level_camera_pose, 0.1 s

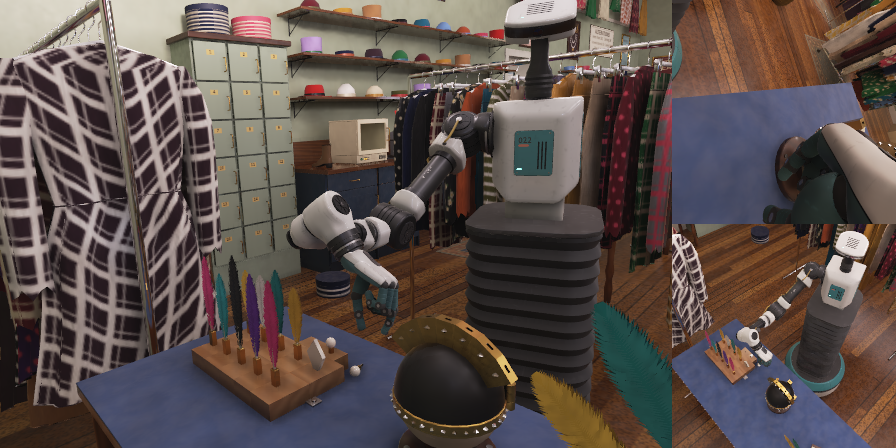R 52 366 797, -16 95 -26, 96 9 -27, 16, tips 15 26 125, 15 69 127, 7 44 74, -10 41 66, -21 39 60. Base. Camera 506, -1 21 98, 100 5 0
R513591449484595474596509473016t500500500i500500500m500500500r500500500l500500500 B500500500

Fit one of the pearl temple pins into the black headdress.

R508601457478597488592516464017t500499500i500500499l501500500
